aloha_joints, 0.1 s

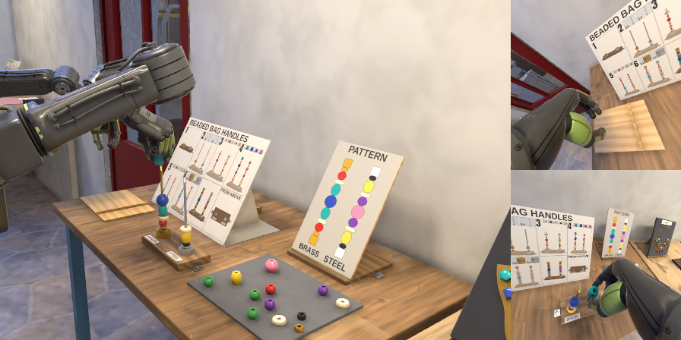R joints 112 16 -100 107 72 -94 138, 487 -13 243, 20 22 -96, 73 -68 -1, 9, tips 15 29 124, 15 62 125, 7 45 64, -10 42 57, -21 41 52. L joints 103 67 -97 108 66 -70 56, 522 332 207, 1 0 -100, -99 -17 -1, 25, tips 15 -27 125, 23 -67 125, 6 -66 126, -10 -40 66, -21 -39 60. Torso joints 379. Base. Camera -145 -1018 547, 66 70 -27, 73 -69 2
[1.790, 1.172, -1.689, 1.889, 1.151, -1.220, 0.970, 0.26, 0.015, -0.027, 0.125, 0.023, -0.067, 0.125, 0.006, -0.066, 0.126, -0.010, -0.040, 0.066, -0.021, -0.039, 0.060, 1.955, 0.277, -1.750, 1.872, 1.252, -1.647, 2.416, 0.10, 0.015, 0.029, 0.124, 0.015, 0.062, 0.125, 0.007, 0.045, 0.064, -0.010, 0.042, 0.057, -0.021, 0.041, 0.052, 0.379, 0.000, 0.000, 0.000]

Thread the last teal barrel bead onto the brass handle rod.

[1.791, 1.172, -1.689, 1.890, 1.152, -1.221, 0.971, 0.26, 0.015, -0.027, 0.125, 0.023, -0.067, 0.125, 0.006, -0.067, 0.125, -0.010, -0.040, 0.066, -0.021, -0.039, 0.059, 1.952, 0.266, -1.751, 1.853, 1.246, -1.635, 2.407, 0.00, 0.016, 0.036, 0.122, 0.016, 0.056, 0.123, 0.007, 0.045, 0.064, -0.010, 0.042, 0.056, -0.021, 0.041, 0.052, 0.378, 0.000, 0.000, 0.000]
